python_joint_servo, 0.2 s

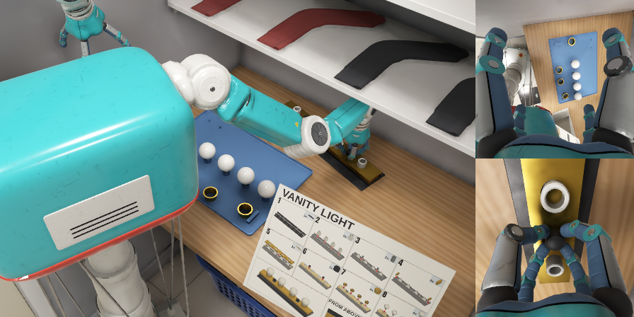R joints -21 43 54 53 44 -78 58, 21 -790 50, 5 -5 -100, -62 -78 1, 22, tips 0 -17 122, 18 0 123, 0 19 123, -18 0 122. L joints 153 18 -97 99 130 -52 -113, 271 -141 510, 32 -19 -93, 78 -50 37, 126, tips 0 73 123, 73 0 123, 0 -73 123, -73 0 123. Torso joints 650. Base. Camera -698 70 1157, 58 -36 -73, -51 -86 2
right.servo_j([-0.369, 0.751, 0.937, 0.918, 0.768, -1.355, 1.017])
right.gripper.move(0.022)
right.move_thumb(0.000, -0.017, 0.122)
right.move_index(0.018, 0.000, 0.123)
right.move_middle(0.000, 0.019, 0.123)
right.move_ring(-0.018, 0.000, 0.122)
left.servo_j([2.665, 0.309, -1.697, 1.723, 2.270, -0.912, -1.969])
left.gripper.move(0.126)
left.move_thumb(0.000, 0.073, 0.123)
left.move_index(0.073, 0.000, 0.123)
left.move_middle(0.000, -0.073, 0.123)
left.move_ring(-0.073, 0.000, 0.123)
torso.move(0.650)
base.move(0.000, 0.000, 0.000)

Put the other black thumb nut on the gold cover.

right.servo_j([-0.369, 0.750, 0.938, 0.919, 0.768, -1.354, 1.017])
right.gripper.move(0.028)
right.move_thumb(0.000, -0.020, 0.122)
right.move_index(0.021, 0.000, 0.123)
right.move_middle(0.000, 0.021, 0.123)
right.move_ring(-0.020, 0.000, 0.122)
